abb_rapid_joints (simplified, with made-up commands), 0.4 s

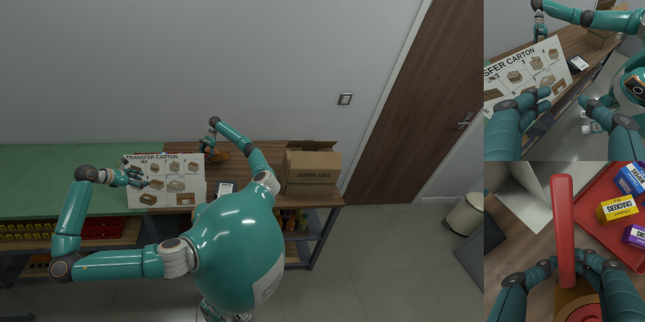R joints 66 53 -28 57 87 -101 9, 564 -331 110, -2 41 -91, 100 6 0, 15, tips 0 -16 144, 12 17 147, -12 17 148. L joints 72 71 -26 107 127 -79 59, 404 128 354, -1 -77 -64, -100 0 1, 40, tips 0 29 145, 12 -28 146, -12 -28 146. Torso joints 481. Base. Camera -401 406 1135, 50 -56 -66, -72 -69 4
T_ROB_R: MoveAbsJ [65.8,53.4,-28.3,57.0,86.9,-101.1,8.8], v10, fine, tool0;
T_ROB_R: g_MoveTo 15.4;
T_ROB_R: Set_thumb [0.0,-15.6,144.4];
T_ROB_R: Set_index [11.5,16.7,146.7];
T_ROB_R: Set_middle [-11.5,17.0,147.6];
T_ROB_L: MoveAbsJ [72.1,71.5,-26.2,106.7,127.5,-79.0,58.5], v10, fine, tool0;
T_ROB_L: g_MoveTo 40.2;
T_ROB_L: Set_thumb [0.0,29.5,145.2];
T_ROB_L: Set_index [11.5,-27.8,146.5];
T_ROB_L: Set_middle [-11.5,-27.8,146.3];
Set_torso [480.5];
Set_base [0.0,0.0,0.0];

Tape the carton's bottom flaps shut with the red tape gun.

T_ROB_R: MoveAbsJ [60.0,56.2,-22.3,65.6,89.4,-95.3,26.4], v100, fine, tool0;
T_ROB_R: g_MoveTo 0.6;
T_ROB_R: Set_thumb [0.0,10.5,131.3];
T_ROB_R: Set_index [11.5,-8.4,135.6];
T_ROB_R: Set_middle [-11.5,-9.1,134.5];
T_ROB_L: MoveAbsJ [72.0,71.5,-26.2,106.8,127.5,-79.0,58.5], v10, fine, tool0;
T_ROB_L: g_MoveTo 40.4;
T_ROB_L: Set_thumb [0.0,29.4,145.2];
T_ROB_L: Set_index [11.5,-27.9,146.4];
T_ROB_L: Set_middle [-11.5,-27.9,146.3];
Set_base [0.0,-0.1,0.0];
